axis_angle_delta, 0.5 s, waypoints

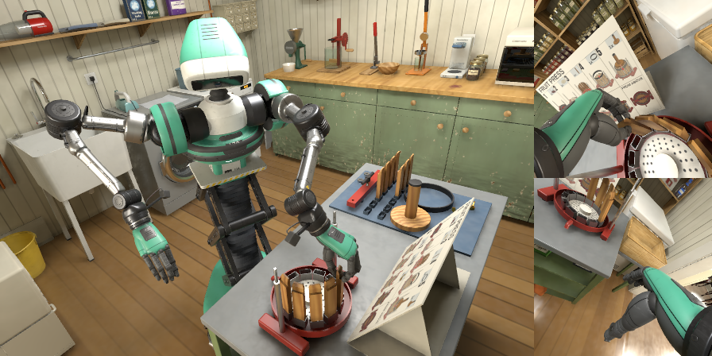R 367 -346 136, 0 -1 -100, 96 26 0, 96, tips 15 -12 123, 21 105 125, 4 106 125, -12 107 122, -28 104 102. L 678 55 157, 0 2 -100, -79 -61 -1, 10, tips 15 -33 124, 23 -58 125, 6 -58 125, -10 -43 56, -22 -42 51. Base. Camera 1156 -315 808, -80 33 -50, 43 90 -10

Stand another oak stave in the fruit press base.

right position: 0.0 0.0 0.0; thumb: 0.0 0.0 0.0; index: 0.0 0.1 0.0; middle: 0.0 0.0 0.0; ring: 0.0 0.0 0.0; little: 0.0 0.0 0.0
left position: 0.0 0.0 -0.3; rotation: 0.66 -0.74 -0.12 0.1; gripper: 1.4; thumb: 0.0 0.3 0.0; index: 0.0 -0.3 0.0; middle: 0.0 -0.3 0.0; ring: 0.0 0.0 0.0; little: 0.0 0.0 0.0
base: 0.0 0.0 0.0
